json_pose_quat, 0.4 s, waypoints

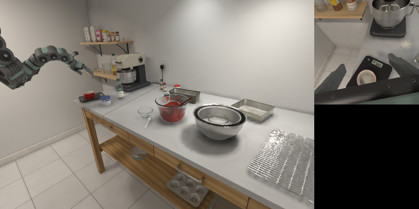R 648 199 1123, 67 28 -69, 39 -92 0, 110. Base. Camera 49 -1181 1391, 67 63 -40, 67 -74 -5
{"arm": {"position": [0.648, 0.199, 1.123], "rotation": [0.078, -0.901, -0.184, -0.385], "gripper": 0.110}, "base": [0.000, 0.000, 0.000]}

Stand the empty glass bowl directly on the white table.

{"arm": {"position": [0.647, 0.199, 1.122], "rotation": [0.078, -0.900, -0.185, -0.386]}, "base": [0.003, -0.029, 0.000]}
